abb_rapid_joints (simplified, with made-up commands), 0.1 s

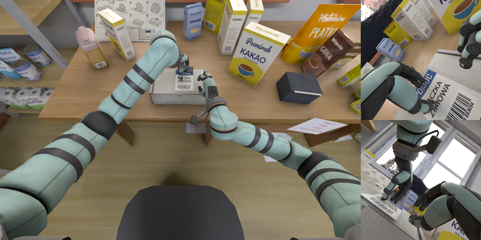R joints 41 39 -49 122 -15 -73 103, 555 -76 862, 76 23 -61, 63 -1 78, 18, tips 13 24 104, 18 54 105, 4 55 105. L joints 66 14 -28 83 54 -98 57, 627 -11 843, 2 -6 -100, -93 35 -4, 38, tips 12 -14 104, 18 -66 105, 3 -64 105. Torso joints 158. Base. Head 0 48. Camera 188 -1 1251, 47 0 -88, 0 -100 0
T_ROB_R: MoveAbsJ [40.5,39.0,-49.1,121.9,-15.1,-72.6,103.2], v10, fine, tool0;
T_ROB_R: g_MoveTo 17.8;
T_ROB_R: Set_thumb [13.1,24.3,103.9];
T_ROB_R: Set_index [17.8,54.2,104.9];
T_ROB_R: Set_middle [3.8,55.4,105.0];
T_ROB_L: MoveAbsJ [66.2,13.6,-27.8,82.7,54.2,-98.1,57.0], v10, fine, tool0;
T_ROB_L: g_MoveTo 38.3;
T_ROB_L: Set_thumb [12.4,-14.0,104.4];
T_ROB_L: Set_index [17.6,-65.7,105.3];
T_ROB_L: Set_middle [3.3,-64.0,105.1];
Set_torso [157.7];
Set_base [0.0,0.0,0.0];
Set_head [0.1,48.1];

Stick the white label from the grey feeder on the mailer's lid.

T_ROB_R: MoveAbsJ [40.0,39.2,-49.4,120.0,-16.6,-70.0,104.3], v100, fine, tool0;
T_ROB_R: g_MoveTo 13.0;
T_ROB_R: Set_thumb [13.1,23.4,103.9];
T_ROB_R: Set_index [17.8,55.2,104.9];
T_ROB_R: Set_middle [2.8,55.3,105.0];
T_ROB_L: MoveAbsJ [65.6,13.6,-27.9,82.3,54.5,-97.9,56.8], v60, fine, tool0;
T_ROB_L: g_MoveTo 68.8;
T_ROB_L: Set_thumb [12.4,4.0,104.5];
T_ROB_L: Set_index [17.6,-78.7,105.3];
T_ROB_L: Set_middle [3.3,-90.0,106.1];
